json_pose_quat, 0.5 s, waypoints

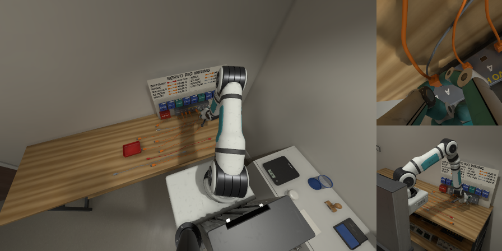R 646 -202 74, 65 -7 -75, 75 -7 66, 38, tips 0 28 100, 11 -2 145, 16 22 108, -15 20 107, -15 -3 147. Camera 10 162 950, 53 -18 -83, -33 -95 0
{"arm": {"position": [0.646, -0.202, 0.074], "rotation": [0.261, 0.693, 0.629, 0.235], "gripper": 0.038, "thumb": [0.000, 0.028, 0.100], "index": [0.011, -0.002, 0.145], "middle": [0.016, 0.022, 0.108], "ring": [-0.015, 0.020, 0.107], "little": [-0.015, -0.003, 0.147]}}

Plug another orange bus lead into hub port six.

{"arm": {"position": [0.703, -0.205, 0.043], "rotation": [0.248, 0.662, 0.662, 0.248], "index": [0.003, -0.002, 0.141], "ring": [-0.015, 0.021, 0.107], "little": [-0.008, -0.002, 0.144]}}
